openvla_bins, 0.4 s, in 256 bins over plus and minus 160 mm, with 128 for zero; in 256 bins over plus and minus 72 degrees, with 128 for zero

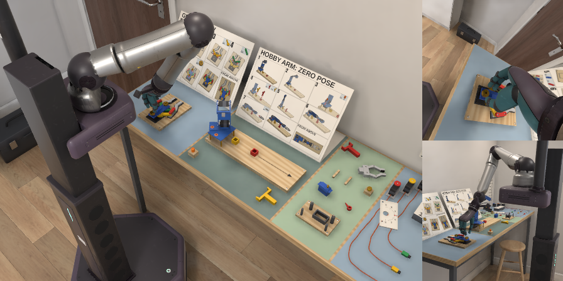R -244 -137 1779, 3 70 72, -57 -58 58, 24, tips 14 27 124, 23 66 125, 6 66 125, -10 40 66, -22 40 58. Base. Camera 1248, -3 -70 -72

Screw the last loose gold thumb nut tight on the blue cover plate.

153 126 103 130 166 167 65 128 128 128 128 128 128 128 128 128 128 128 128 128 127 129 128 128 128
